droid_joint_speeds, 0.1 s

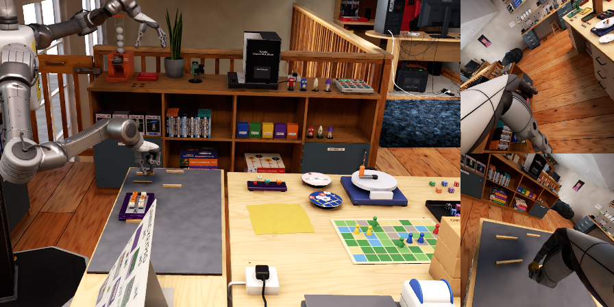R joints -8 60 -13 131 48 -55 10, 472 -354 80, 6 4 -100, 86 51 7, 4, tips 16 36 134, 17 65 135, 7 48 68, -11 47 60. L joints 74 65 -44 124 69 -97 70, 618 214 439, 0 0 -100, -100 0 0, 104, tips 9 10 133, 25 -112 135, 6 -113 135, -11 -113 131. Torso joints 768. Base. Camera 142 -1939 804, 35 86 -37, 93 -37 4

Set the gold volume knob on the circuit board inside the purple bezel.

[-0.56, -0.10, 0.51, 0.04, -0.37, -0.06, 0.56, 1.00, 0.000, 0.000, 0.000, 0.000, 0.000, 0.000, 0.000, 0.000, 0.000, 0.000, 0.000, 0.000, 0.00, 0.00, 0.00, -0.01, 0.00, 0.00, -0.01, 0.00, 0.000, 0.000, 0.000, 0.000, 0.000, 0.000, 0.000, 0.000, 0.000, 0.000, 0.000, 0.000, 0.000, 0.000, 0.000, 0.00]
